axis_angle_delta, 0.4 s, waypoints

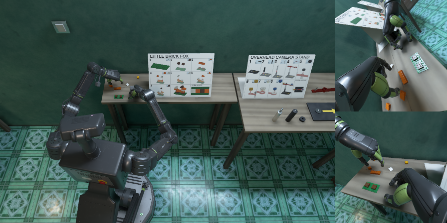R 561 6 808, -11 64 -76, 99 16 -1, 16, tips 15 25 125, 16 68 125, 6 44 74, -10 40 66, -21 39 60. L 628 122 826, 21 6 -97, -29 96 0, 40, tips 15 -9 124, 15 -84 125, 6 -43 75, -10 -40 66, -22 -39 60. Base. Camera -354 -431 2108, 54 10 -84, 19 -98 0

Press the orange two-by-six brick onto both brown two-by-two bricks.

right position: 0.0 0.0 0.0; gripper: 1.6; thumb: 0.0 0.1 0.0; index: 0.0 0.0 0.0; middle: 0.0 0.0 0.0; ring: 0.0 0.0 0.0; little: 0.0 0.0 0.0
left position: 0.2 0.0 0.1; rotation: -0.29 0.96 0.00 12.8; gripper: 4.0; thumb: 0.0 0.0 0.0; index: 0.0 0.0 0.0; middle: 0.0 0.0 0.0; ring: 0.0 0.0 0.0; little: 0.0 0.1 0.1
base: 0.0 0.0 0.0
